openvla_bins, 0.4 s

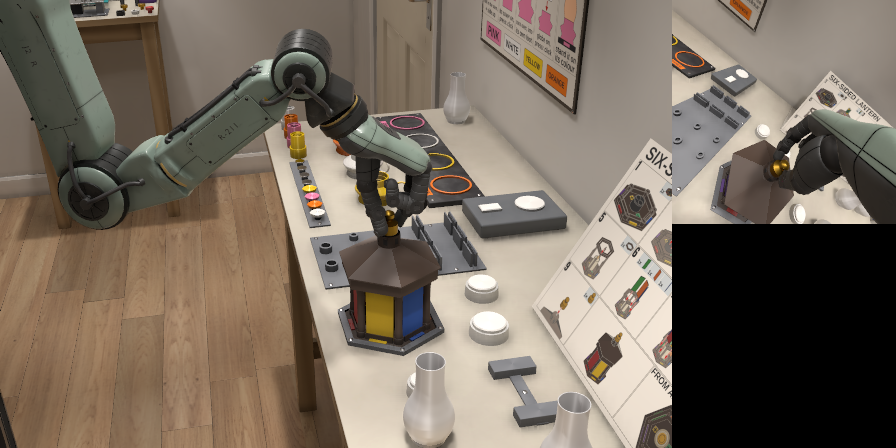R 75 -6 1126, -1 89 45, 99 -7 16, 2, tips 7 42 149, 32 72 150, 8 54 84, -14 49 74. Base. Camera 1556, -3 -88 -47

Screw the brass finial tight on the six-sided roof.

128 128 128 128 128 128 0 133 127 127 123 129 128 128 128 128 128 128 128 128 128 128
